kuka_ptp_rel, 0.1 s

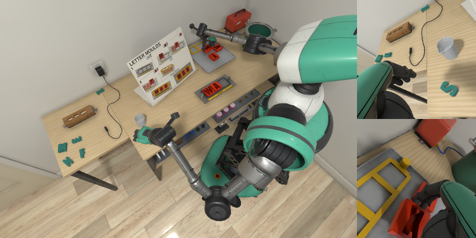R joints 65 37 -52 45 24 -97 106, 572 -502 852, -1 -1 -100, -27 -96 1, 54, tips 15 12 125, 24 81 125, 6 81 125, -10 41 56, -22 41 51. L joints 14 41 8 122 40 -91 16, 470 332 970, 0 0 -100, -100 0 0, 96, tips 15 12 123, 21 -106 124, 4 -106 125, -13 -107 122, -28 -104 102. Torso joints 275. Base. Camera 199 521 1713, 25 -41 -88, -86 -51 -1

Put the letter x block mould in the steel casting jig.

R: PTP_REL {A1 -2.03, A2 4.62, A3 -1.36, A4 8.35, A5 2.34, A6 1.41, A7 -2.48}
R: GRIP(39.4)
L: PTP_REL {A1 -0.09, A2 -0.04, A3 -0.04, A4 -0.14, A5 -0.05, A6 0.15, A7 -0.07}
